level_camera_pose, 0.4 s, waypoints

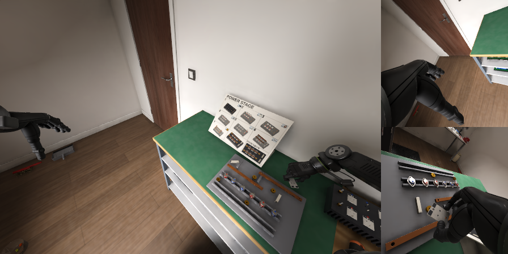R 455 560 278, 0 100 0, -100 0 9, 15, tips 14 20 91, 14 57 91, 6 38 53, -8 34 48, -18 34 43. L -377 258 242, 0 100 0, 13 0 -99, 81, tips 13 10 103, 18 -89 104, 3 -90 105, -11 -90 102, -24 -88 86. Base. Camera 662, 0 65 76, 100 0 0
R614640320500600500400500509015t500500500i500500500m500500500r500500500l500500500 L406565310500600500513500401081t500500500i500500500m500500500r500500500l500500500 B500500500

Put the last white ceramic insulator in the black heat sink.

R622640317500600500414500551000t500506498i501493498r500500501 L406565311500600500513500401081
